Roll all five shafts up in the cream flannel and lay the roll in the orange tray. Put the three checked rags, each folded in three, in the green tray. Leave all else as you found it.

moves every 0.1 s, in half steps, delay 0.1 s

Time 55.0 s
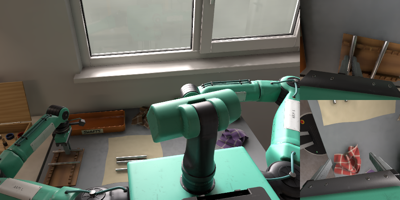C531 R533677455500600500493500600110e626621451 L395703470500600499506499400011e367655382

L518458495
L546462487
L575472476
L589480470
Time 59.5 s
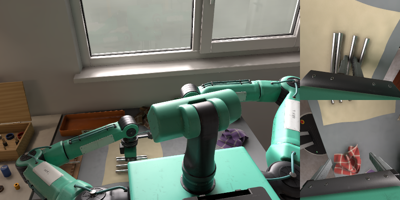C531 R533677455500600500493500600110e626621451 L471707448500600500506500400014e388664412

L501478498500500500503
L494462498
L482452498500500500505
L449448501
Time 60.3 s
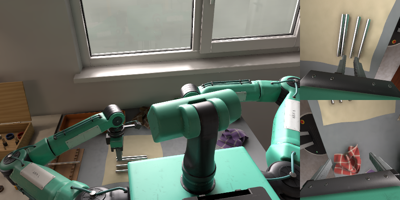C531 R533677454500600500493500600110e626621451 L456694449500600500506500400022e379657403

L406496506e462484435
L401496506e464484434
L402496504
L402496504
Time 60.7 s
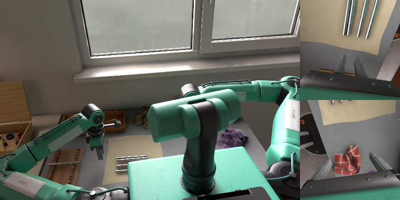C531 R533677455500600500493500600110e626622451 L436693451500600500506500400025e370654388

L405498503502500501503
L411498501
L416498498
L426498495
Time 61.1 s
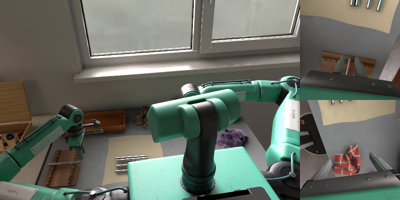C531 R533677455500600500493500600110e626622451 L414693452501600500506500400028e364652375

L433502493499500502500
L442518492
L452534493
L472540495
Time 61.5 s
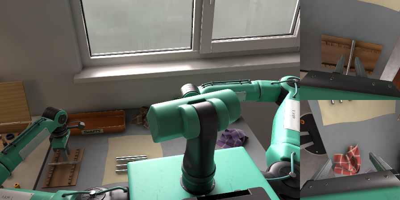C531 R533677455500600500493500600110e626622451 L399695451500600500506500400028e362651367

L490536497
L503526499
L503516499
L503508499
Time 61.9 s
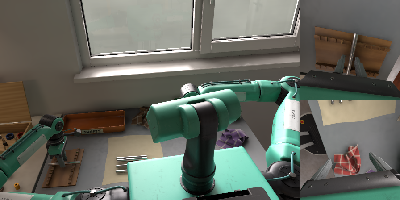C531 R533677455500600500493500600110e626622451 L395703451500600500506500400028e362652364

hold
hold
hold
L503496497500500500486
L504496495500500500472
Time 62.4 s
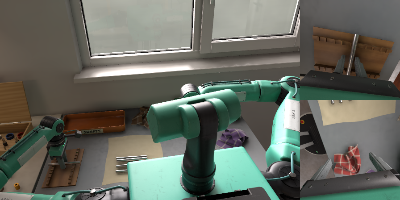C531 R533677455500600500493500600110e626622451 L395704451500600500506500400028e362652364

L502496494
hold
hold
L503496497
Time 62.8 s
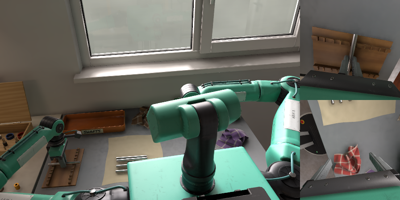C531 R533677455500600500493500600110e626622451 L395704450500600500506500400011e362652364

hold
hold
hold
L503484499
L503468499
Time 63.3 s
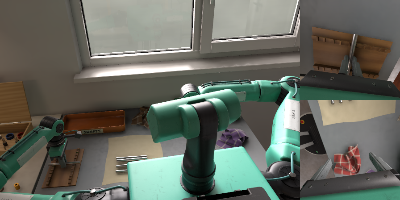C531 R533677455500600500493500600110e626622451 L395704450500600500506500400011e362652363

L509458499
L520458496
L551462491e502488520
L583470483e504492527
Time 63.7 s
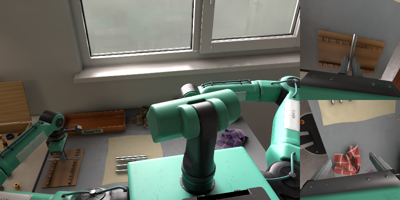C531 R533677455500600500493500600110e626622451 L399696449500600500506500400011e362651364

L597480479
L600490477
L600496475
L600500475
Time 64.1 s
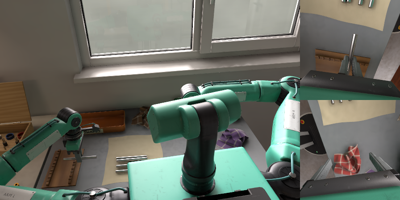C531 R533677455500600500493500600110e626622451 L419693445500600500506500400011e363651371

L601502473
L601502472
L599502473
L598504477
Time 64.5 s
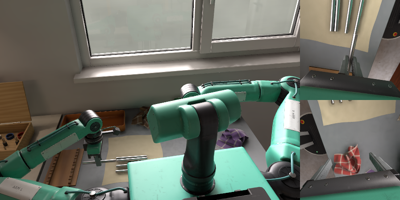C531 R533677455500600500493500600110e626622451 L441693439500600500506500400011e367654382

L591506479e536508570
L586506481e541510570
L575506488e541514563
L564514495
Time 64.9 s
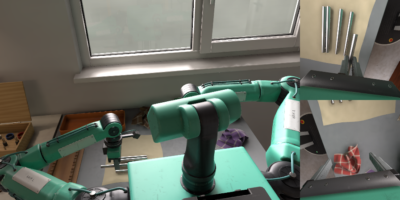C531 R533677455500600500493500600110e626622451 L460695435500600500506500400011e375656397

L555530499
L548542501
L528542503
L511534504
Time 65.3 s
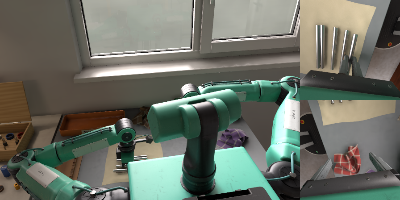C531 R533677455500600500493500600110e626622451 L471702435500600500506500400011e383661408

L501522504
L500510506502500501500
L499504508
L499500508
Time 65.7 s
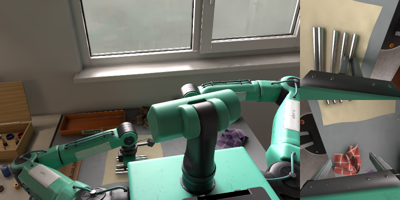C531 R533677455500600500493500600110e626622451 L471707436500600500506500400011e384664408

L499498508
L499498508
L501498509
L501498511
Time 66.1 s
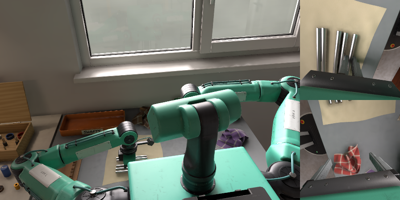C531 R533677455500600500493500600110e626622451 L471707438500600500506500400011e385664408

L499498510
L499498510
L499498508
L500498506
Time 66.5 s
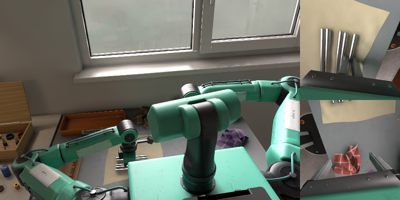C531 R533677455500600500493500600110e626622451 L471707441500600500506500400011e385664409

hold
L502500501
hold
hold
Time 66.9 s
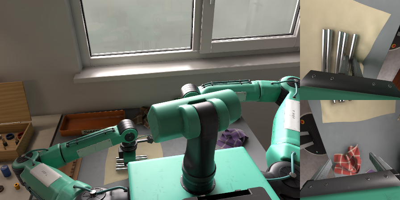C531 R533677455500600500493500600110e626622451 L471707442500600500506500400011e385664409

hold
hold
L501500498500500500510
L501500498500500500505
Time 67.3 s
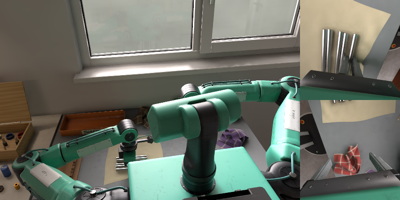C531 R533677455500600500493500600110e626622451 L471707442500600500506500400013e385664409

hold
hold
hold
hold
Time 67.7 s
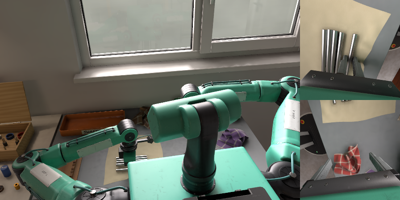C531 R533677455500600500493500600110e626622451 L471707442500600500506500400016e385664409

L501494498
L501488498
L501480498
L499476497
